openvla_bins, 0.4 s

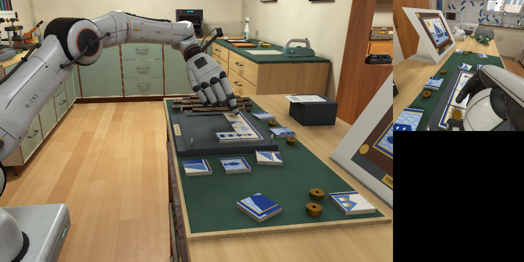R 112 -77 996, 50 81 31, 11 30 -95, 22, tips 21 36 177, 22 97 178, 9 62 105, -14 57 94, -30 55 85. Base. Camera 346, 1 -93 -36

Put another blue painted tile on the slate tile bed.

133 116 92 129 134 132 45 128 128 128 128 129 128 128 128 128 128 128 128 128 128 128 128 128 128
